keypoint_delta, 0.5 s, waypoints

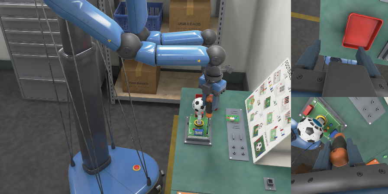R 236 840 1065, 0 100 0, 74 0 -68, 33. L 269 931 1393, 0 100 0, -14 0 -99, 82. Base. Camera 1045, -2 60 80, 100 3 0

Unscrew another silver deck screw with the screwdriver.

R498505497522501457480500546 L500500499500501501500501501 B500500500
